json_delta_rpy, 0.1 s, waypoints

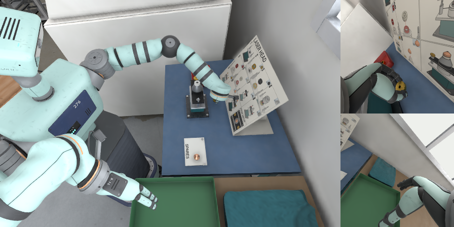R 480 -139 351, 0 0 -100, 100 0 0, 81, tips 13 -10 103, 18 89 104, 3 90 105. L 540 459 44, 0 0 -100, 40 -92 0, 21, tips 13 -21 104, 18 -54 106, 3 -54 105. Base. Camera 636 -160 801, -32 48 -82, 91 41 -11

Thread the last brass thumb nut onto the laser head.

{"right": {"position": {"x": 0.0, "y": 0.1, "z": -0.1}, "rotation": {"roll": 0.0, "pitch": -0.1, "yaw": 0.0}}, "left": {"position": {"x": -9.8, "y": -17.3, "z": 70.5}, "rotation": {"roll": -0.1, "pitch": -0.2, "yaw": 8.4}, "grip": 0.08, "thumb": {"thumb_x": 1.8, "thumb_y": -17.2, "thumb_z": -5.0}, "index": {"index_x": -0.8, "index_y": 11.8, "index_z": -4.0}, "middle": {"middle_x": 0.4, "middle_y": 6.6, "middle_z": -2.6}}}
